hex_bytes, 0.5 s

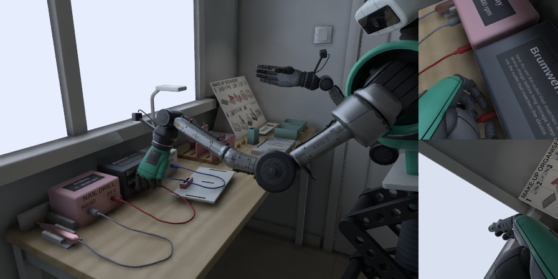R 214 72 1139, -92 -17 -36, -36 -1 93, 96, tips 15 -12 123, 21 106 124, 4 106 125, -13 107 122, -28 104 102. L -186 390 829, -10 86 51, 42 -42 80, 11, tips 17 -29 106, 17 -65 108, 7 -45 68, -10 -42 61, -22 -40 56. Base. Camera 417, 0 29 96, 100 1 0

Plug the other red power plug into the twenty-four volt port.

80080080080080080000080080080080080080080080080080080080080080080076D85251885986884ED8D7F284E80D7F37AF8028038078288017F083080680280F800800800
